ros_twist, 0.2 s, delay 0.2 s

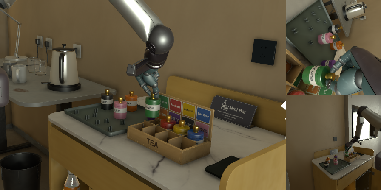R 590 -104 144, 50 -1 -87, 4 100 1, 4, tips 15 33 124, 16 61 125, 7 44 69, -10 40 62, -20 38 55. Base. Camera -142 -871 417, 65 72 -25, 75 -66 5

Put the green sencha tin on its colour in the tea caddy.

twist: {linear: {x: 0.000, y: 0.000, z: 0.000}, angular: {x: 0.00, y: 0.00, z: 0.00}}
gripper: {position: 0.000}
thumb: {thumb_x: 0.000, thumb_y: 0.000, thumb_z: 0.000}
index: {index_x: 0.000, index_y: 0.000, index_z: 0.000}
middle: {middle_x: 0.000, middle_y: 0.000, middle_z: 0.000}
ring: {ring_x: 0.000, ring_y: 0.000, ring_z: 0.000}
little: {little_x: 0.000, little_y: 0.000, little_z: 0.000}
cmd_vel: {linear: {x: 0.000, y: 0.000}, angular: {z: 0.00}}
